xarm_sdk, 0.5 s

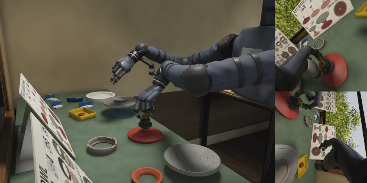R 620 -336 211, 66 -13 -74, 27 96 7, 53, tips 15 13 124, 24 81 125, 6 80 125, -10 40 66, -22 39 59. L 500 -107 99, 0 0 -100, -92 -39 0, 36, tips 15 -21 125, 23 -72 125, 6 -72 125, -10 -40 66, -22 -39 59. Base. Camera 644 800 434, -12 -96 -24, -99 12 0
right.set_servo_cartesian([619.7, -335.7, 211.1, 174.3, 41.6, 160.3])
right.set_gripper_position(466)
right.move_thumb(15.2, 12.9, 124.4)
right.move_index(24.1, 80.7, 125.3)
right.move_middle(5.9, 80.4, 125.3)
right.move_ring(-9.6, 39.9, 65.9)
right.move_little(-21.6, 38.7, 59.2)
left.set_servo_cartesian([499.9, -106.7, 99.0, -179.8, -0.2, -67.1])
left.set_gripper_position(318)
left.move_thumb(14.7, -21.2, 124.7)
left.move_index(23.4, -72.2, 125.3)
left.move_middle(6.4, -72.2, 125.1)
left.move_ring(-9.9, -40.2, 66.0)
left.move_little(-21.7, -39.3, 59.1)
base.move(0.0, 0.0, 0.0)

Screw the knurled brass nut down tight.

right.set_servo_cartesian([619.8, -334.6, 211.5, 174.4, 41.6, 160.3])
right.set_gripper_position(470)
right.move_thumb(15.3, 12.9, 124.4)
right.move_index(24.1, 80.9, 125.3)
right.move_ring(-9.6, 39.8, 65.9)
right.move_little(-21.3, 38.8, 58.9)
left.set_servo_cartesian([499.3, -105.3, 98.2, -179.9, 0.3, -67.1])
left.set_gripper_position(305)
left.move_thumb(14.7, -24.3, 124.7)
left.move_index(23.4, -69.7, 125.3)
left.move_middle(6.4, -69.7, 125.1)
left.move_ring(-9.9, -40.2, 65.8)
left.move_little(-21.5, -39.3, 59.1)
base.move(-0.1, 0.0, 0.0)
